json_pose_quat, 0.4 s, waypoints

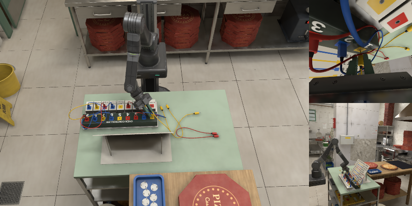R 539 6 92, 50 51 -70, -71 70 0, 14. Base. Camera 1490 17 1536, -58 1 -81, 3 100 -1
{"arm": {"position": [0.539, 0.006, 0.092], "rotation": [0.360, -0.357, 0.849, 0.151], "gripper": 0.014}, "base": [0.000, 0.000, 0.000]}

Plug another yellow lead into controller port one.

{"arm": {"position": [0.537, 0.008, 0.088], "rotation": [0.356, -0.357, 0.850, 0.150], "gripper": 0.000}}
